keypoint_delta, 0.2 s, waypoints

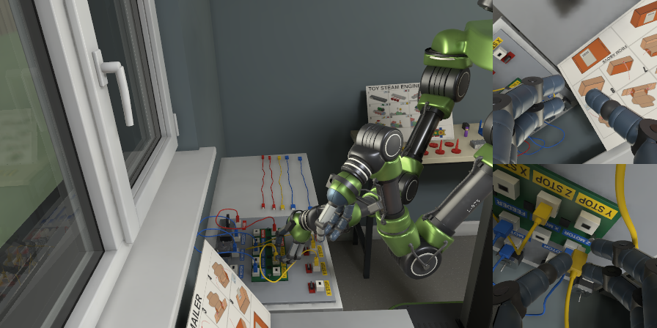R 40 787 992, -52 85 8, 37 31 -88, 11, tips 0 -11 145, 12 23 146, -12 12 144. L 137 556 760, -35 94 -4, -64 -27 -72, 19, tips 0 19 145, 12 -18 147, -12 -17 146. Base. Camera 877, -3 44 90, 100 8 0

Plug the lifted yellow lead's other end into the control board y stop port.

R500525500504503490496496510t500517492i500500500m500476487 L501501500501500503496498496t500500500i500500500m500500500 B500500500
